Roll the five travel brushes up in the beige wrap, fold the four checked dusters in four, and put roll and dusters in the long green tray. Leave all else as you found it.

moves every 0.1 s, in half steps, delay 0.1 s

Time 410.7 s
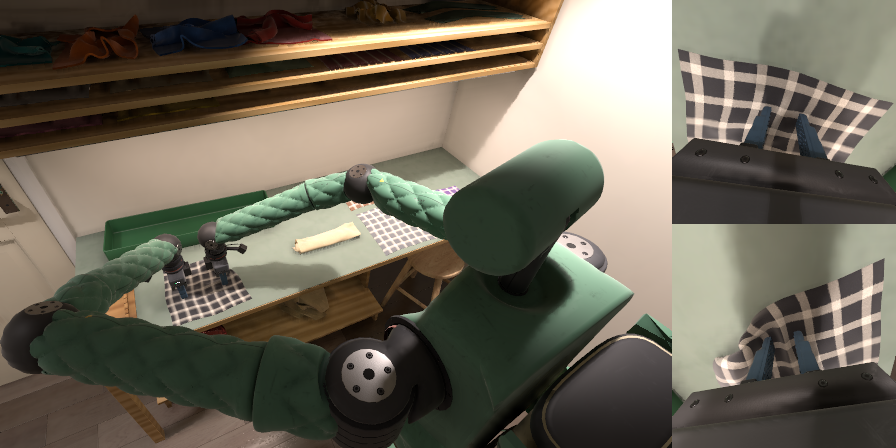C543 R412762453500600500544500410030e531659463 L382762439500600500456500590036e388644327

hold
hold
R501498498500500500497 L503498500500500500495
hold
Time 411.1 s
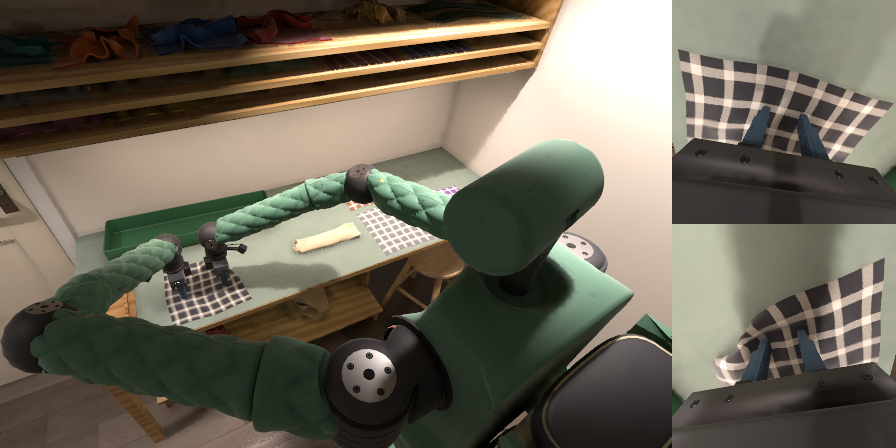C543 R412762453500600500544500410037e531659463 L382762439500600500456500590039e388644328

R504498498500500500497
hold
R503498500
hold
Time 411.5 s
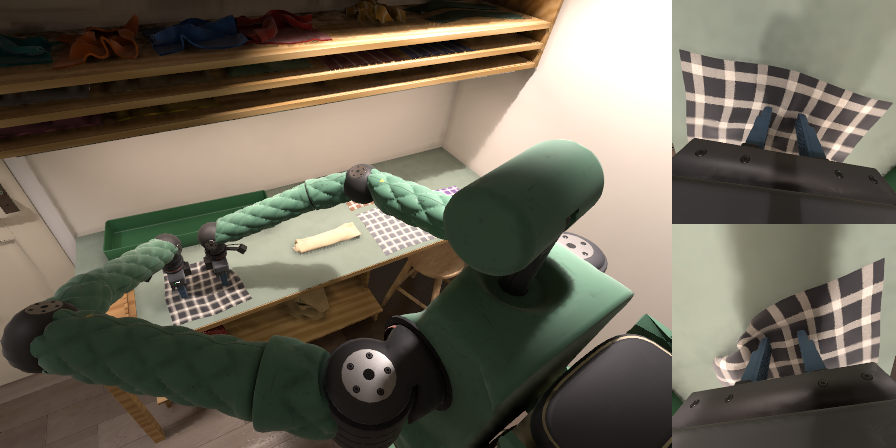C543 R412762453500600500544500410038e531659463 L382762439500600500456500590034e388644328

hold
R503498500500500500497
hold
hold
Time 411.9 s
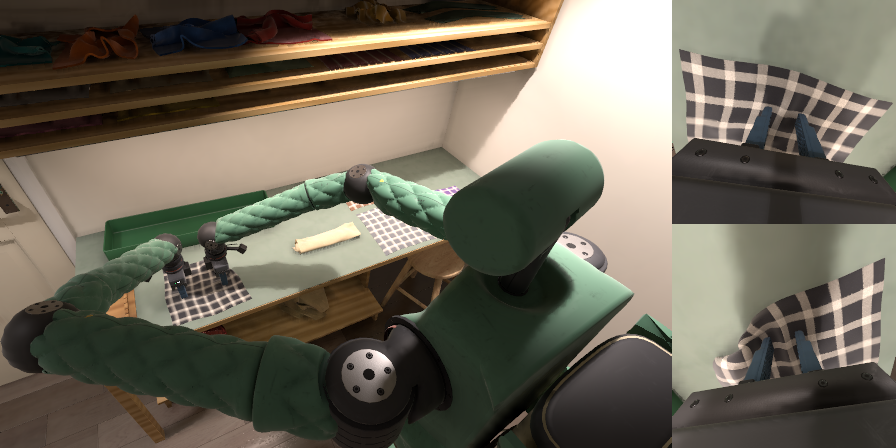C543 R412762453500600500544500410032e531659463 L382762439500600500456500590034e388644328

hold
hold
hold
R504498498500500500503
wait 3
R501498498500500500497
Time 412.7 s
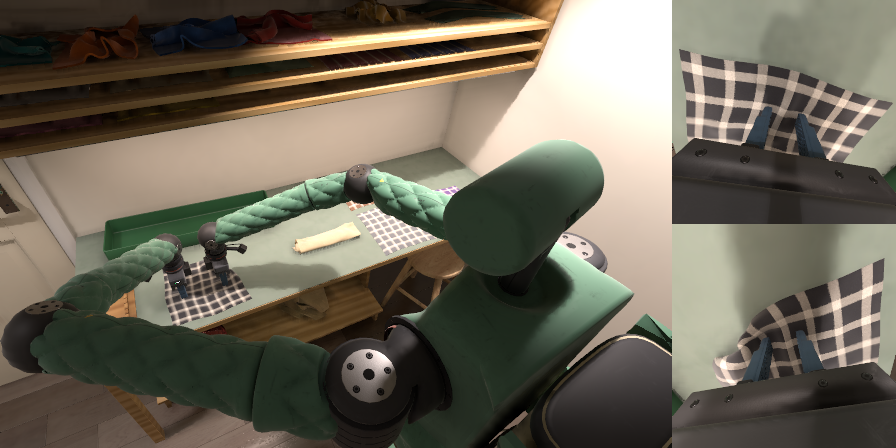C543 R413762453500600500544500410034e531659463 L382762439500600500456500590034e388644328

hold
hold
R503498500500500500497 L501498498500500500496
hold
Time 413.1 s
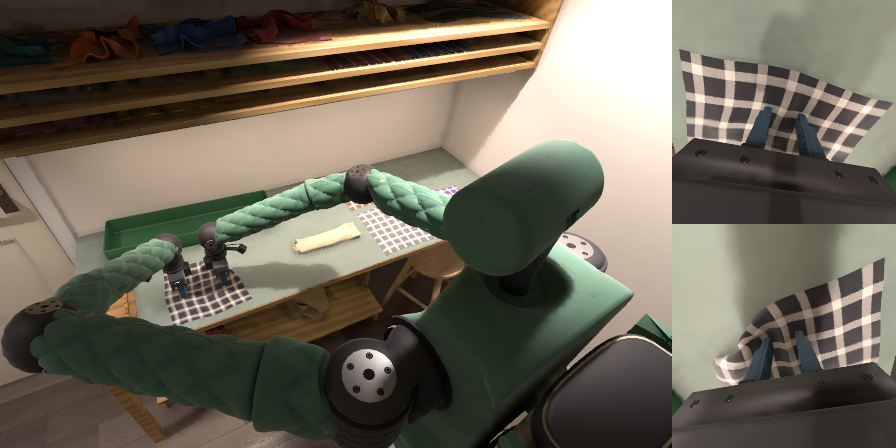C543 R412762453500600500544500410029e531659462 L382762439500600500456500590034e388644328

hold
hold
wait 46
R504498498500500500497 L503498500500500500496
hold
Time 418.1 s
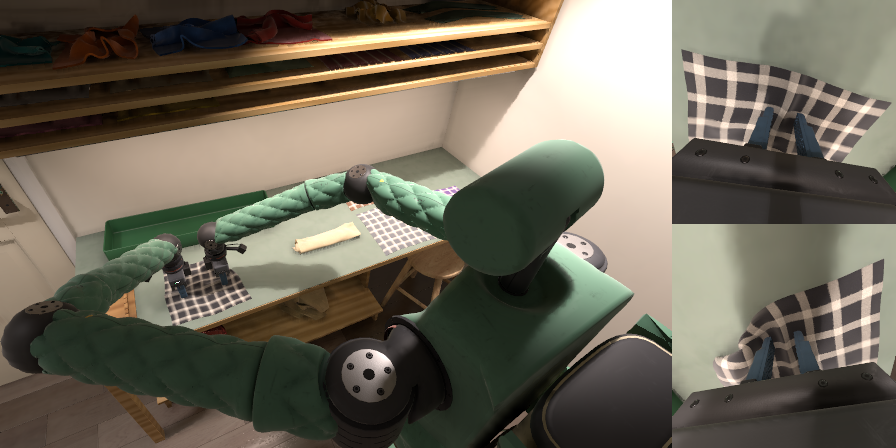C543 R412762453500600500544500410029e531659462 L382762439500600500456500590030e388644328

hold
L503498497500500500497
hold
hold
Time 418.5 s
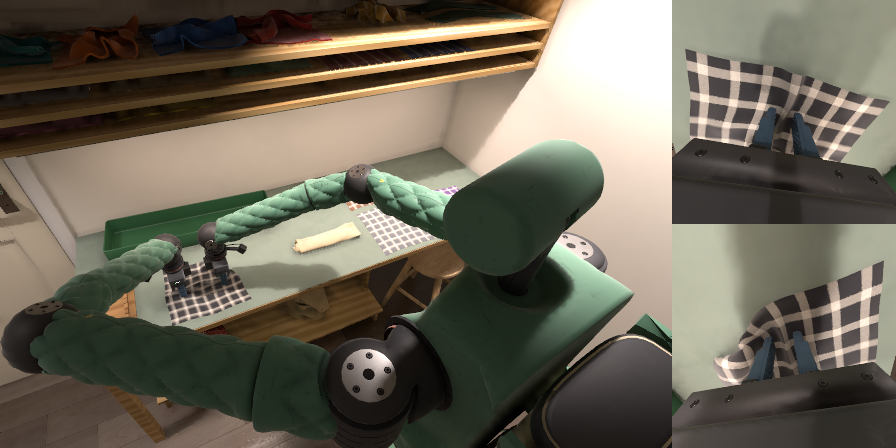C543 R412762453500600500544500410026e531659462 L382762439500600500456500590023e388644328

R503498500500500500496 L503498500499500502497
Le505506525
hold
hold
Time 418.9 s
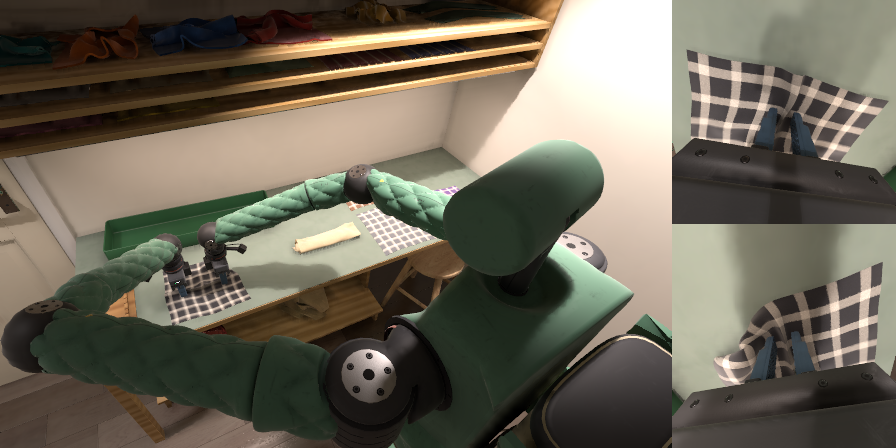C543 R412762453500600500544500410022e531659462 L382762439500600500456500590020e388644328

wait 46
R503498500500500500496 L503498500500500500497
hold
hold
hold
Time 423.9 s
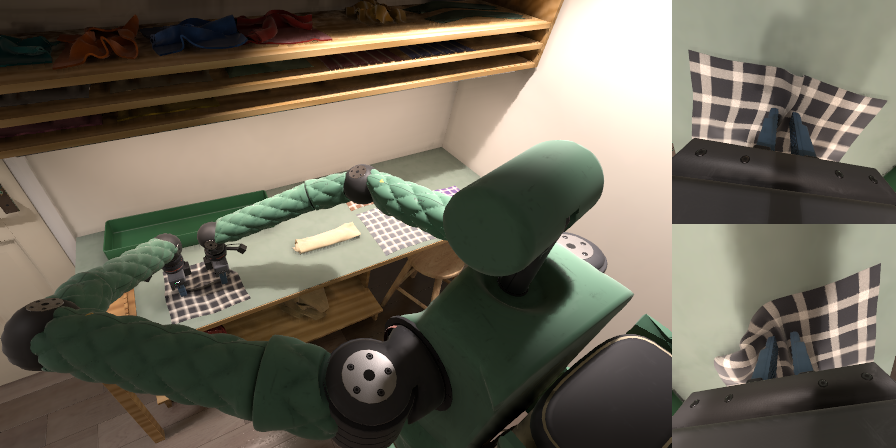C543 R412762453500600500544500410018e531659462 L382762439500600500456500590018e388644328

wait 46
R504498498500500500495 L504498498500500500496
hold
hold
hold
